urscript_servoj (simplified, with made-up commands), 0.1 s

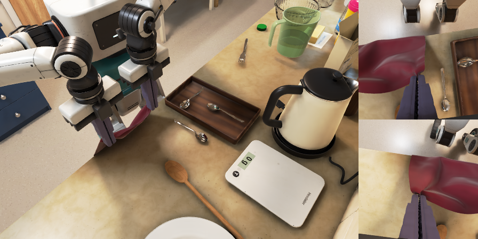R joints 126 54 -107 110 -66 95 -134, 403 -249 129, -1 0 -100, -14 99 0, 2. L joints 129 -5 -108 81 133 -79 83, 380 -90 130, -1 0 -100, -13 99 0, 2. Torso joints 333. Base. Camera 836 -350 672, -51 39 -77, 66 75 -5
right: servoj([2.1955, 0.9365, -1.8672, 1.9211, -1.1559, 1.6581, -2.3322])
right: rq_move(251)
left: servoj([2.2547, -0.0945, -1.8889, 1.4070, 2.3285, -1.3794, 1.4427])
left: rq_move(250)
set_torso([0.333])
set_base([0.000, 0.000, 0.0000])

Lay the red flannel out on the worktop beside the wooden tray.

right: servoj([2.0959, 0.8807, -1.8894, 1.8380, -1.2343, 1.5781, -2.3733])
right: rq_move(255)
left: servoj([2.1606, -0.1072, -1.9435, 1.3431, 2.2626, -1.3445, 1.3871])
left: rq_move(247)
set_base([0.000, 0.000, 0.0001])
